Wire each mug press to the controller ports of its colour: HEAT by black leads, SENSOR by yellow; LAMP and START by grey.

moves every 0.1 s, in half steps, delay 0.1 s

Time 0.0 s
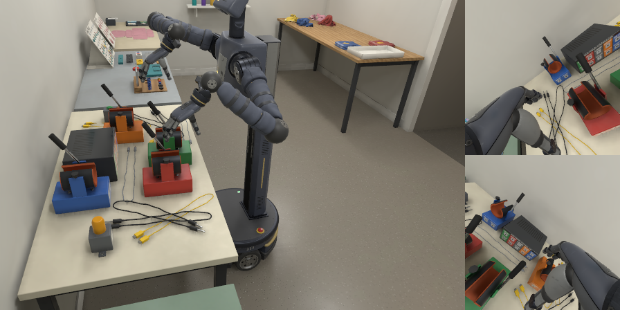C532 R420633629500600500405500468096t515488623i521606624m504606625r487607622l472604602e410588711 L461652534500600500595500532096t515512623i521394624m504394625r487393622l472396602e547651545

hold
R500494500 L500494500
R500482500e500482500 L500482500e500482500
R500466500e500466500 L500466500e500466500
R501452502e500456500 L501452502e499454498
R501448502e500454500 L501448502e498452496
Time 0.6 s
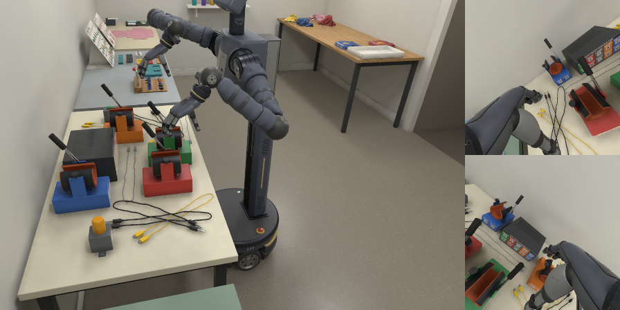C532 R420628629500600500405500468096t515488623i521606624m504606625r487607622l472604602e410585711 L461646534500600500595500532096t515512623i521394624m504394625r487393622l472396602e547647545

R501452502e500454500 L500450500e499454498
R500456500e500456500 L500456500e500456500
R500460500e500458500 L500460500e500458500
R500462500e500460500 L500462500e501460502
R501470502e497464499 L500470500e502466506
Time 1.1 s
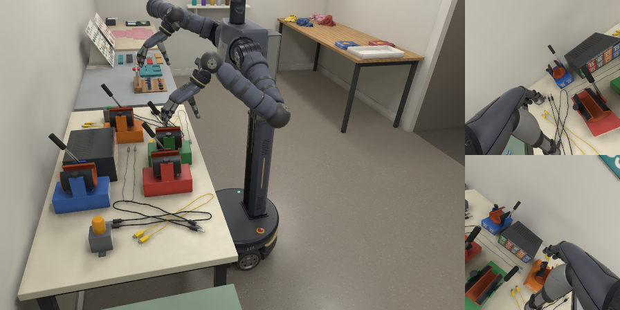C532 R420615629500600500405500468096t515488623i521606624m504606625r487607622l472604602e410572711 L461634534500600500595500532096t515512623i521394624m504394625r487393622l472396602e547634544

Re499478498 L501484502
R500498500
hold
hold
hold
